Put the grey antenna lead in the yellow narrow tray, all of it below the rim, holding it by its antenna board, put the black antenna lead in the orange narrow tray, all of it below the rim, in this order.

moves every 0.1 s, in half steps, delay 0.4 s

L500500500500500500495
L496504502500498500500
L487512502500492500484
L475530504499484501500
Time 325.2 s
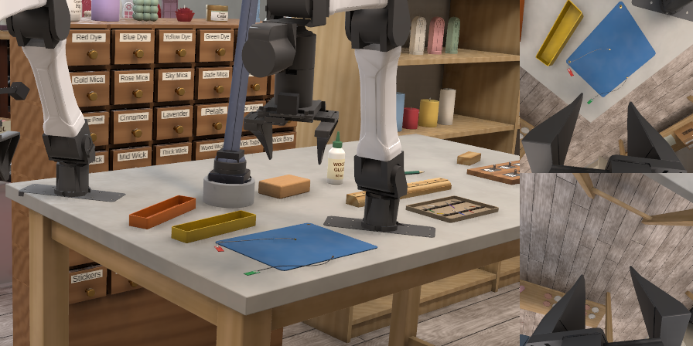C513 R395581577501600502598499479075 L514568578498600499598501478075

L459548506499476501483
L449562508499468501500
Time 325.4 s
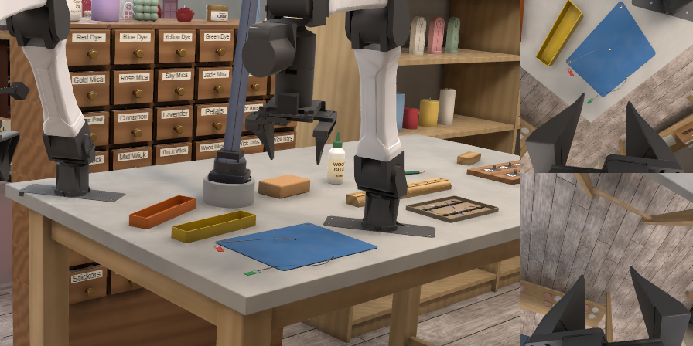C513 R395581577501600502598499479075 L514568578498600499598501478070

L442568507497464503485
L438572509496462502500
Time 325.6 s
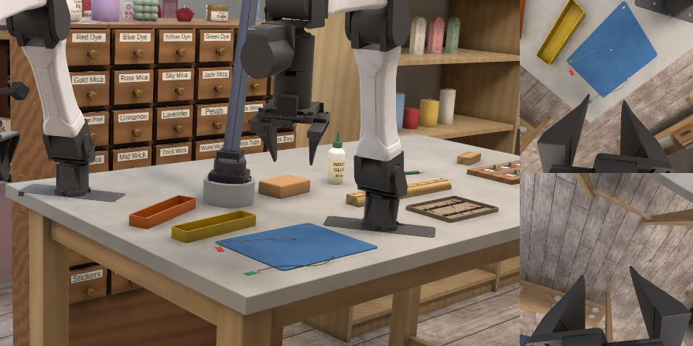C513 R395581577501600502598499479075 L512569578498600499598502482054

L437572508496462502496
L437570508497464503500
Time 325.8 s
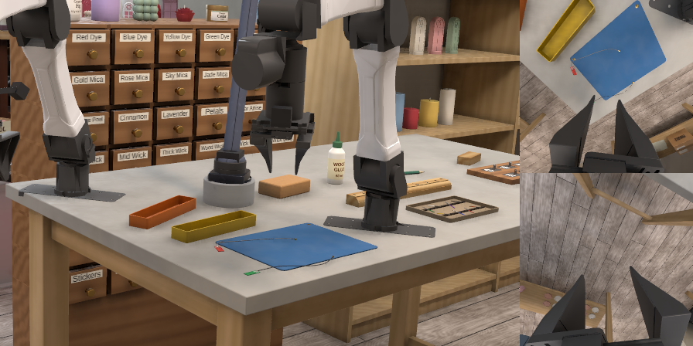C513 R395581577501600502598499479075 L508574579497600498600502491037

L440568508497466503500
L452556508499472501500
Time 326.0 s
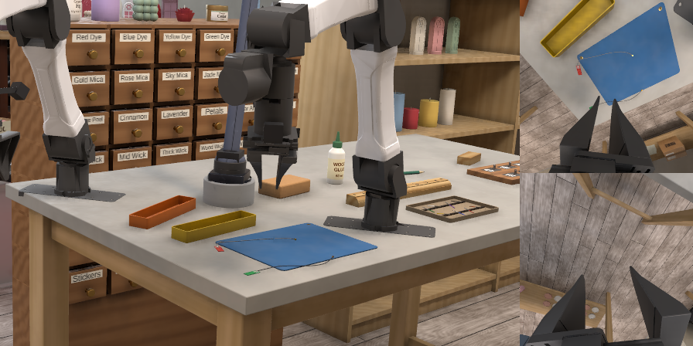C513 R395581577501600502598499479075 L502581580496600497600504504022

L468540506499480501500
L485524502500490500500
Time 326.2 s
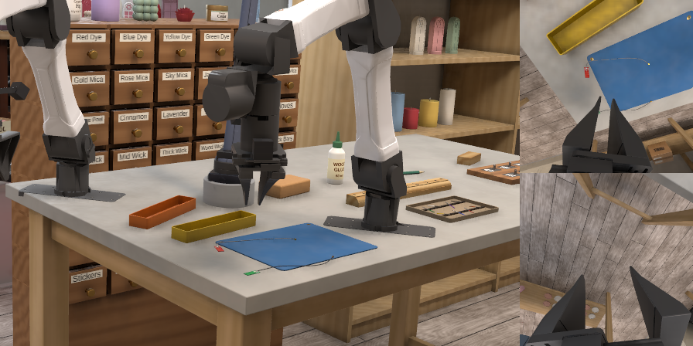C513 R395581577501600502598499479075 L497586580496600495599504514018

L494514500
hold
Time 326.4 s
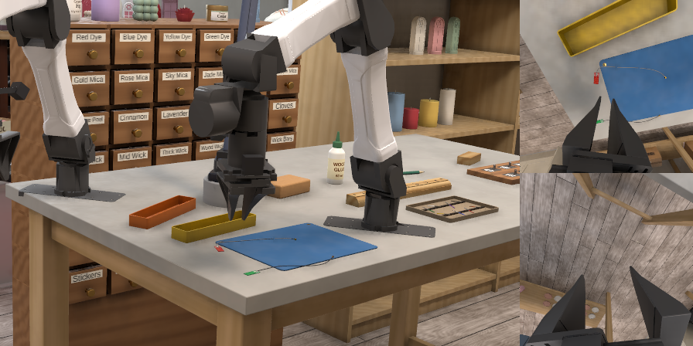C513 R395581577501600502598499479075 L489594581495600493596507528018

hold
hold
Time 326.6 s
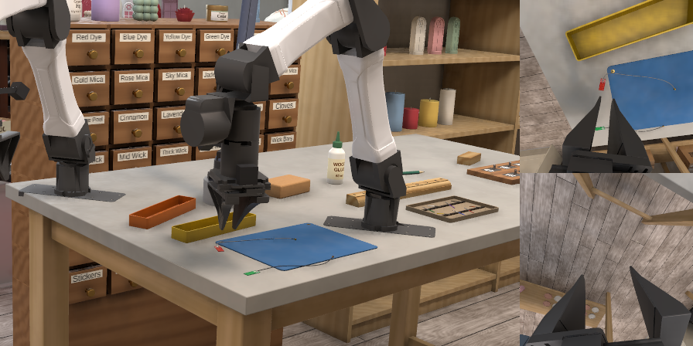C513 R395581577501600502598499479075 L487597582495600493594508533018

L495516503
L489528503
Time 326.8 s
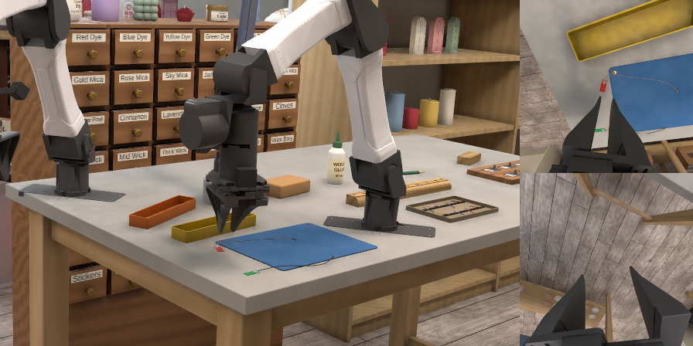C513 R395581577501600502598499479075 L486597582495600493594507534018

L488540505499500499500
L489544503
L495540503
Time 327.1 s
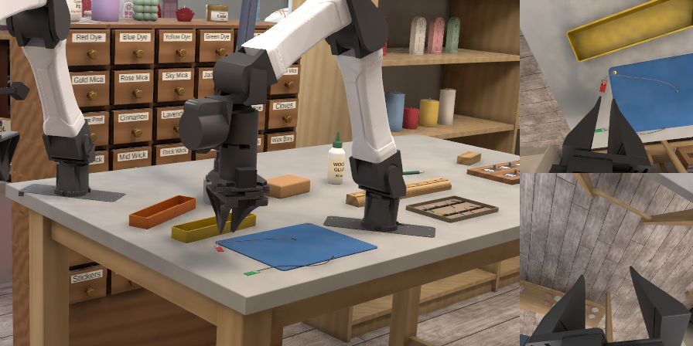C513 R395581577501600502598499479075 L486598582495600493594507534018

L499530501
L501522501
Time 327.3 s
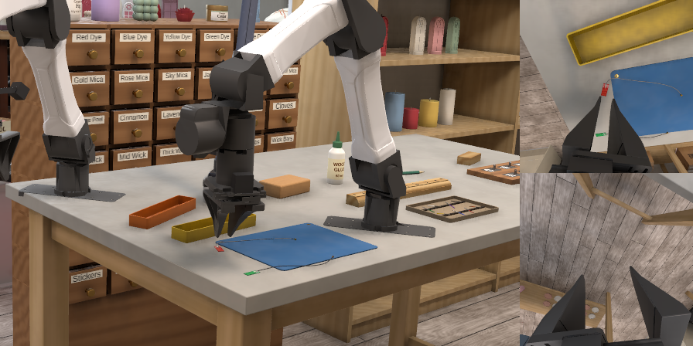C513 R395581577501600502598499479075 L485600582495600493594507534018

L501524501499500499494
hold
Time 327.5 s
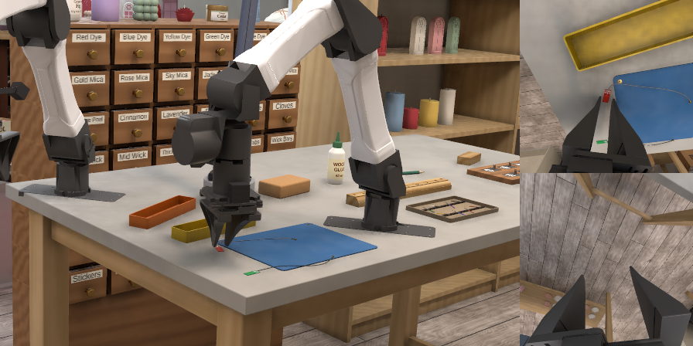C513 R395581577501600502598499479075 L484605583495600493594507534018

L506524503500500497496
hold
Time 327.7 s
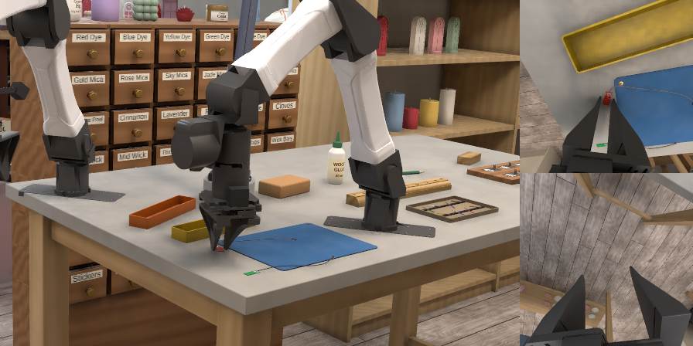C513 R395581577501600502598499479075 L483605583495600493594508534018

L506524503500500497497
hold
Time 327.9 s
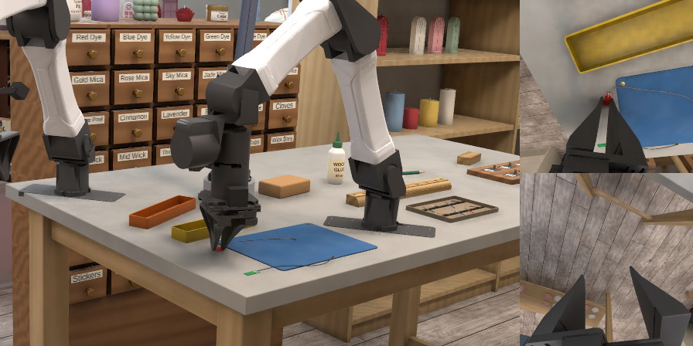C513 R395581577501600502598499479075 L483605582494600492594508534012

hold
hold
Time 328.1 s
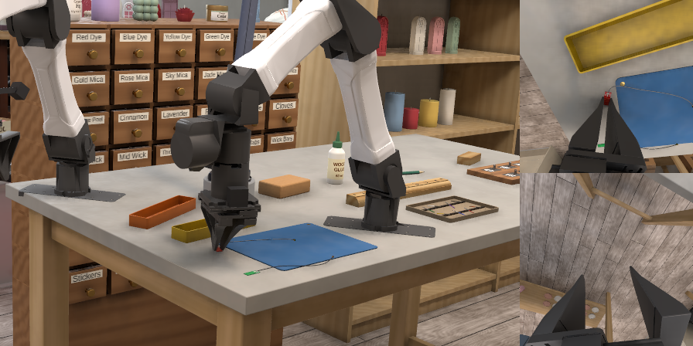C513 R395581577501600502598499479075 L483605582494600492594509534009

L506518503
L506510503
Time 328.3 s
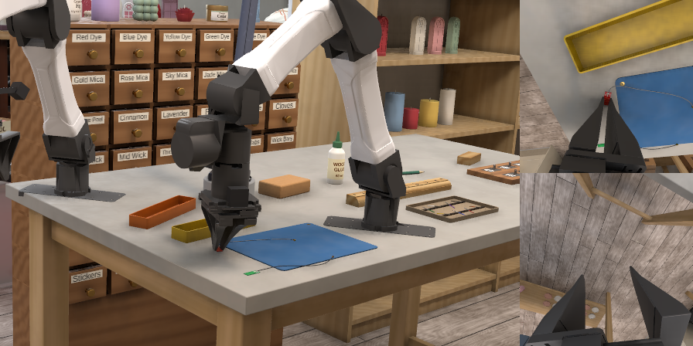C513 R395581577501600502598499479075 L483605582493599492594509534009

L504494504
L503470505
L502438504
L499410504497500503500
L499394507
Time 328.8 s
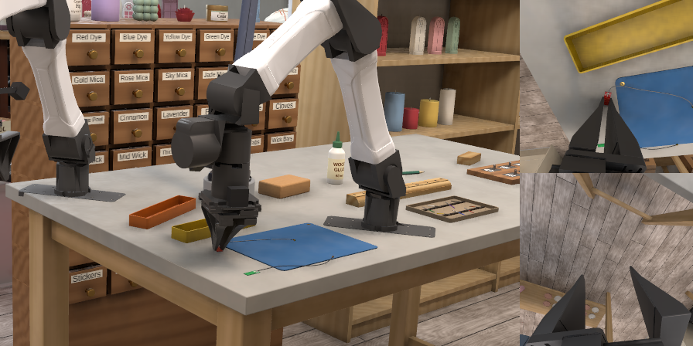C513 R395581577501600502598499479075 L483605583494599492594509534009

L501392514
L494402524499494501500
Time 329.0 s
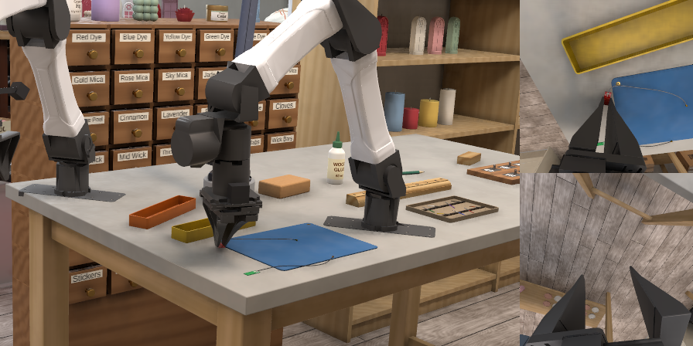C513 R395581577501600502598499479075 L484602584496600494594506534009

L484414536501490501500
L467436546501486501500
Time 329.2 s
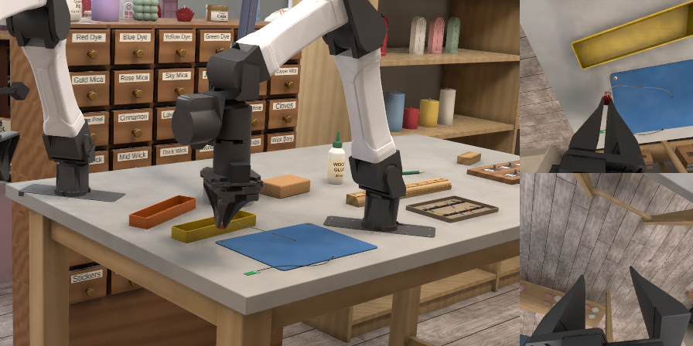C513 R395581577501600502598499479075 L484593584495600493594507533009

L455456551502482504500
L453478547503480503500
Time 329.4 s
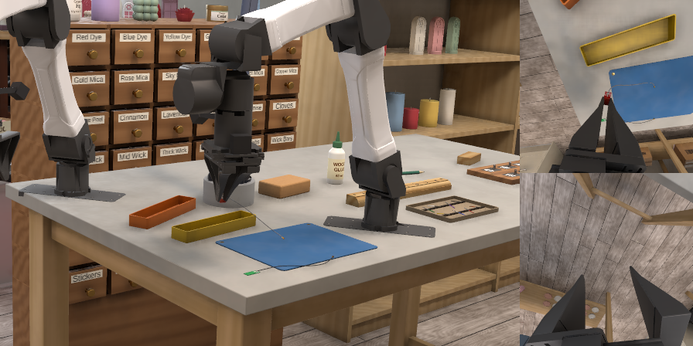C513 R395581577501600502598499479075 L484583586494600493594508534009

L458494538501484501500
L470502527501488499500
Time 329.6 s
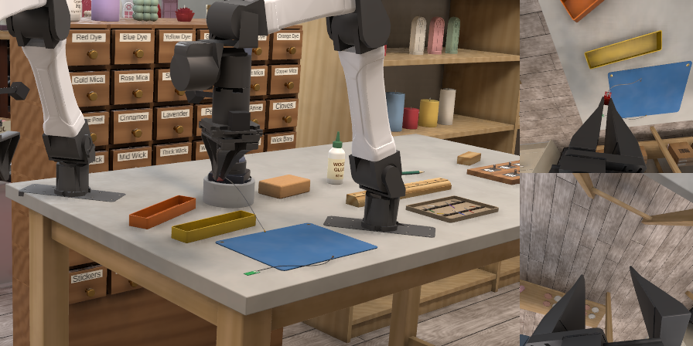C513 R395581577501600502598499479075 L481575590494600494592508537009

L484502518501494499500
L491500508
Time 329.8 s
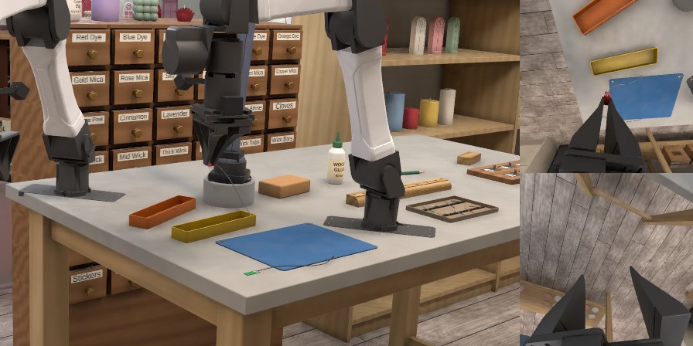C513 R395581577501600502598499479075 L477572595492599494590510543009

hold
hold
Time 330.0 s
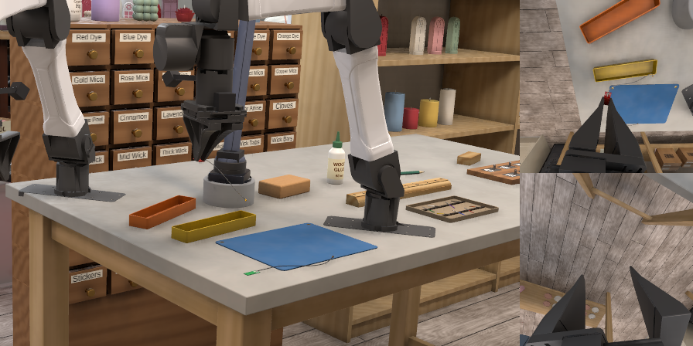C513 R395581577501600502598499479075 L473571598492600494587510548009

hold
hold
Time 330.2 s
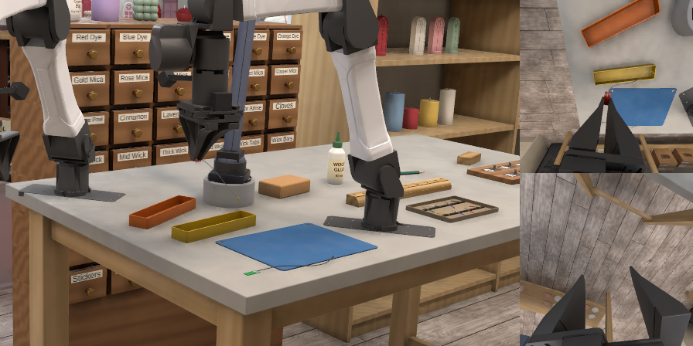C513 R395581577501600502598499479075 L472571599493600494586509550009

hold
hold
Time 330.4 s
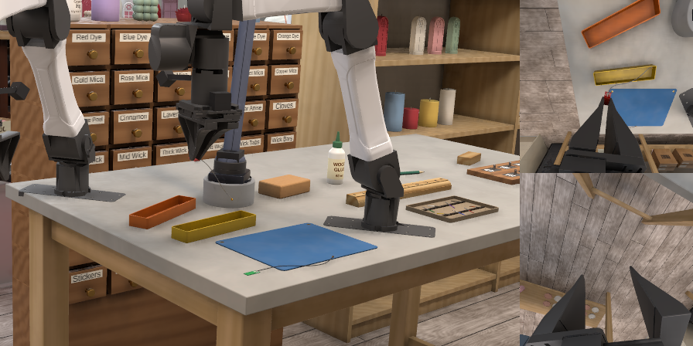C513 R395581577501600502598499479075 L471571600492600494586510550009

hold
hold
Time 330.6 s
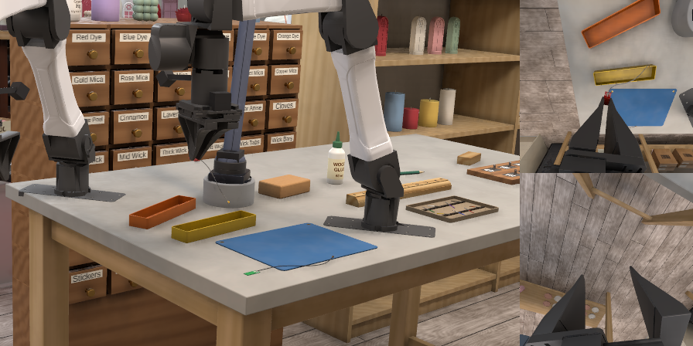C513 R395581577501600502598499479075 L471571600492600494586510550009

hold
hold
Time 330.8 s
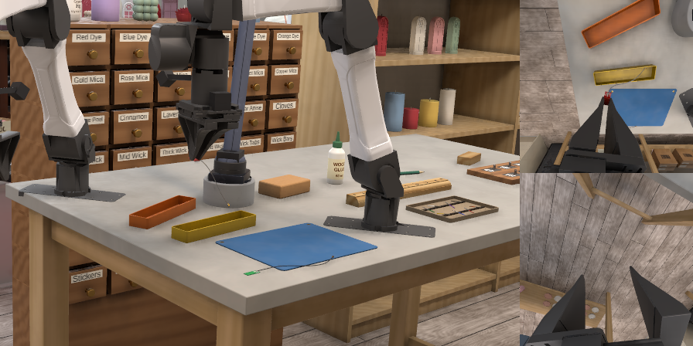C513 R395581577501600502598499479075 L471571600492600494586510550009

hold
hold
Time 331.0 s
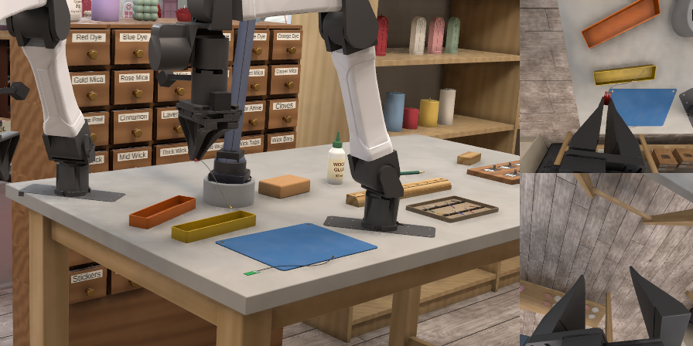C513 R395581577501600502598499479075 L471571600492600494586510550009

hold
hold
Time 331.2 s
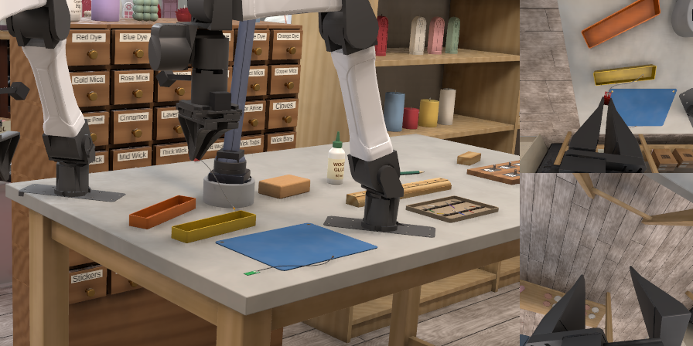C513 R395581577501600502598499479075 L471571600492600494586510550009

hold
hold
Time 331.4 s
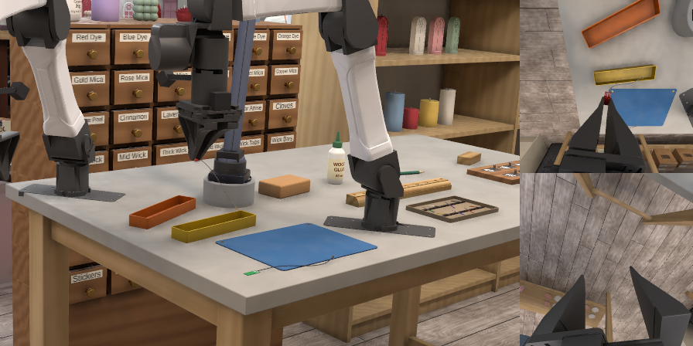C513 R395581577501600502598499479075 L471571600492600494586510550009

hold
hold
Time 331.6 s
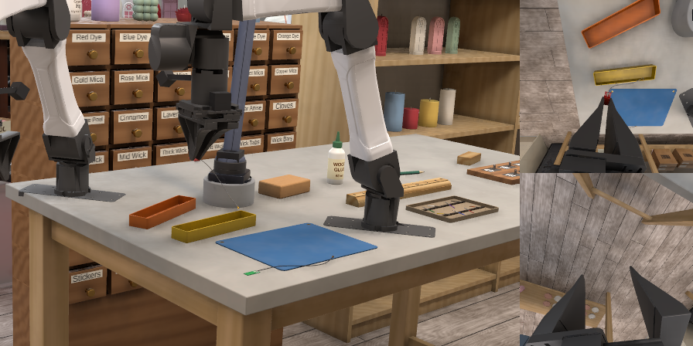C513 R395581577501600502598499479075 L471571600492600494586510550009

hold
hold
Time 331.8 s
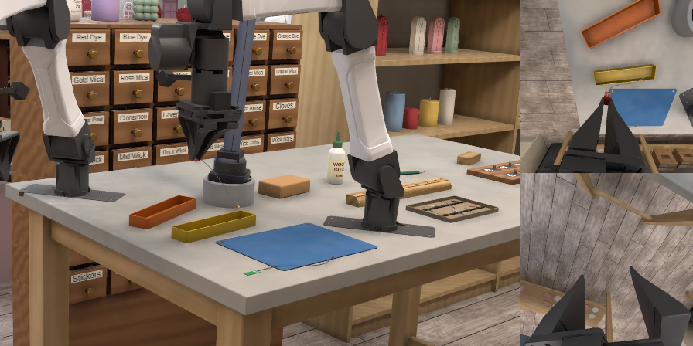C513 R395581577501600502598499479075 L471571600492600494586510550009

hold
hold
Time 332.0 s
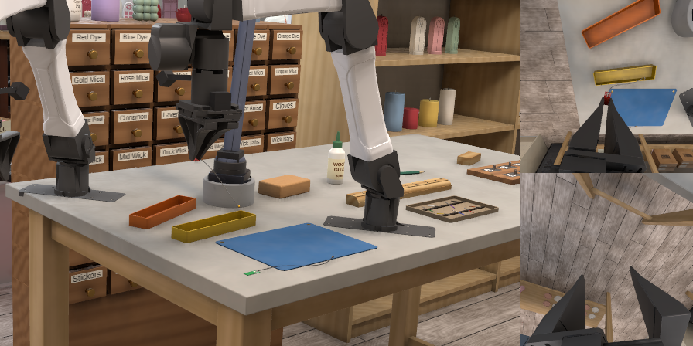C513 R395581577501600502598499479075 L471571600492600494586510550009

hold
hold
